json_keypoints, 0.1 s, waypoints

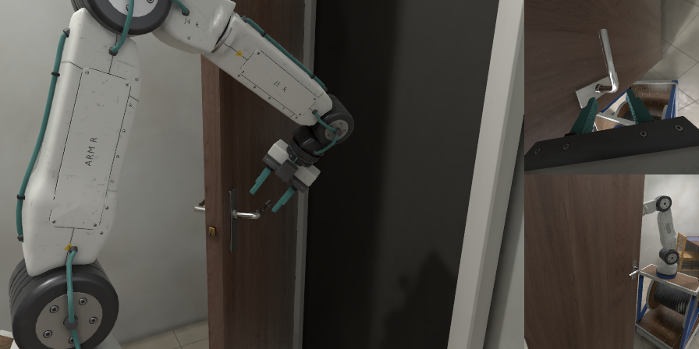R 639 -215 1068, 6 59 -81, 1 -81 -59, 52. Camera -164 -449 1337, 93 28 -25, 29 -96 1
{"arm": {"points": [631.7, -285.7, 1164.8, 639.0, -186.4, 1088.9, 639.4, -244.6, 1046.8]}}

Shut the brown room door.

{"arm": {"points": [650.5, -281.0, 1154.3, 658.4, -181.3, 1078.8, 658.9, -239.4, 1036.4]}}
